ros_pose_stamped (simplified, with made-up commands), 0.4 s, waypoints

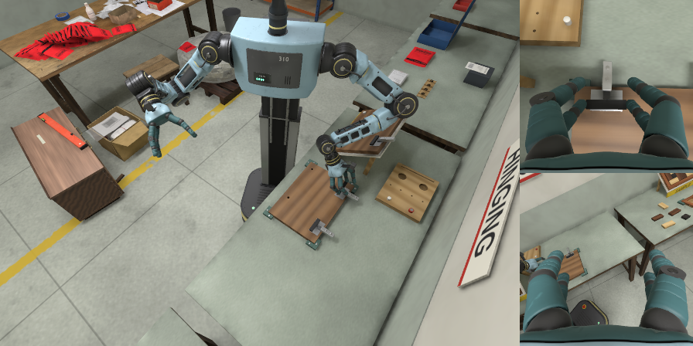R 466 -258 415, 58 63 -51, 62 -75 -22, 112, tips 19 -66 131, 19 66 131, -19 66 131, -19 -66 131. L 290 352 75, 26 54 -80, 91 -43 0, 55, tips 19 36 131, 19 -36 131, -19 -38 131, -19 38 131. Base. Camera 983 154 1067, -56 -15 -81, -21 98 -3
right_pose: {position: {x: 0.4663, y: -0.2581, z: 0.4147}, orientation: {x: -0.835, y: -0.244, z: -0.423, w: 0.254}}
right_gripper: {position: 0.1117}
right_thumb: {thumb_x: 0.0186, thumb_y: -0.0658, thumb_z: 0.1312}
right_index: {index_x: 0.0186, index_y: 0.0657, index_z: 0.1312}
right_middle: {middle_x: -0.0186, middle_y: 0.0657, middle_z: 0.1312}
right_ring: {ring_x: -0.0186, ring_y: -0.0657, ring_z: 0.1312}
left_pose: {position: {x: 0.2899, y: 0.3518, z: 0.0750}, orientation: {x: -0.800, y: -0.509, z: -0.269, w: 0.169}}
left_gripper: {position: 0.0554}
left_thumb: {thumb_x: 0.0186, thumb_y: 0.0360, thumb_z: 0.1313}
left_index: {index_x: 0.0186, index_y: -0.0356, index_z: 0.1309}
left_middle: {middle_x: -0.0186, middle_y: -0.0376, middle_z: 0.1308}
left_ring: {ring_x: -0.0186, ring_y: 0.0379, ring_z: 0.1312}
base: {forward: 0.0000, left: 0.0000, turn_left: 0.000}

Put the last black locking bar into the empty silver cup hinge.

right_pose: {position: {x: 0.4664, y: -0.2579, z: 0.4147}, orientation: {x: -0.835, y: -0.244, z: -0.423, w: 0.254}}
left_pose: {position: {x: 0.2886, y: 0.3478, z: 0.0676}, orientation: {x: -0.805, y: -0.502, z: -0.270, w: 0.167}}
left_gripper: {position: 0.0556}
left_thumb: {thumb_x: 0.0186, thumb_y: 0.0361, thumb_z: 0.1313}
left_index: {index_x: 0.0186, index_y: -0.0359, index_z: 0.1312}
left_middle: {middle_x: -0.0186, middle_y: -0.0246, middle_z: 0.1298}
left_ring: {ring_x: -0.0186, ring_y: 0.0237, ring_z: 0.1302}
base: {forward: 0.0001, left: -0.0001, turn_left: 0.000}
